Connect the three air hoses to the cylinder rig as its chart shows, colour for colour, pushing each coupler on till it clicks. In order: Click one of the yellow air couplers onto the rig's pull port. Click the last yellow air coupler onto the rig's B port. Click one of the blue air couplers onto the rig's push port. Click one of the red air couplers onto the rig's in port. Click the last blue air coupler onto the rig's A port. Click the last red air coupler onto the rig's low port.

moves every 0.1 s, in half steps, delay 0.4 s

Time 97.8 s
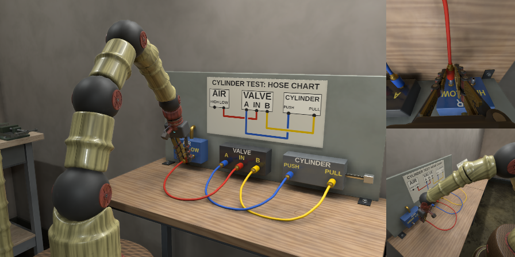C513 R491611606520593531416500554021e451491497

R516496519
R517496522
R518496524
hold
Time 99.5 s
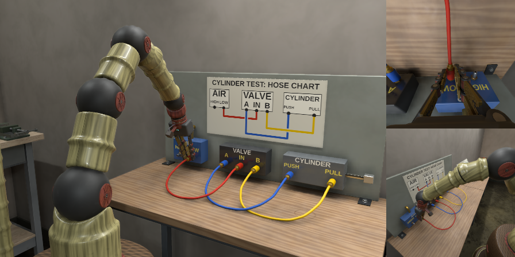C513 R494611610521593531416500555021e453494501

hold
hold
hold
R500494496
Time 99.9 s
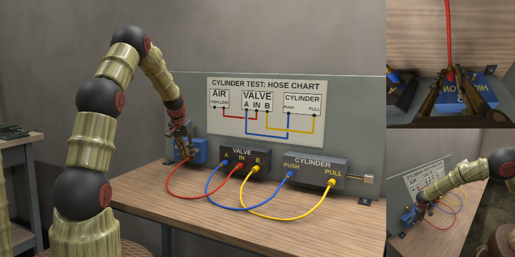C513 R493611610521593531416501555034e453494500

R495480490
R490462481
R481444467
R471434452
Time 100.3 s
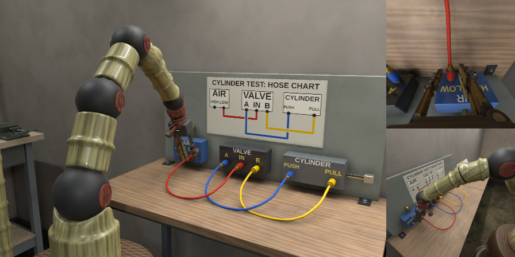C513 R493611610520593530416501555045e453494500

R464432443
R462436438500500500500
R465444441
R468450449
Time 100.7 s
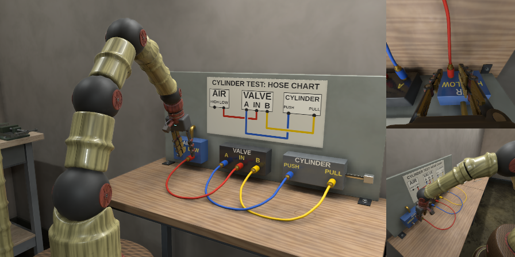C513 R490601604521593531416500555045e449487492

R477462461
R485472473
R495486485
hold
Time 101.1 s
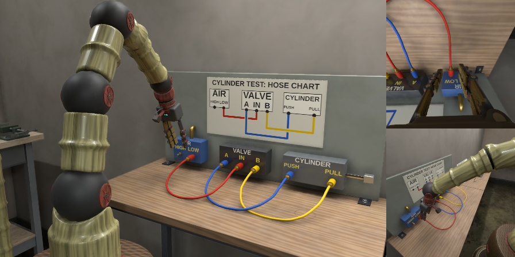C513 R481589591521593532416500555045e444479478

R501498496
R501496498
hold
hold
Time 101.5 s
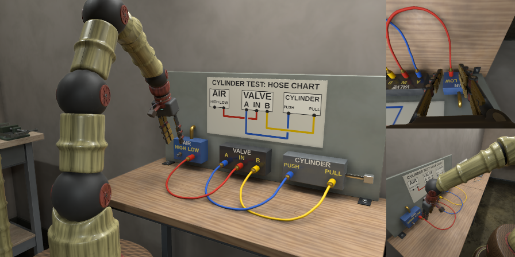C513 R480586589521593531416500555045e443477475

R501496496
hold
R501496496
hold
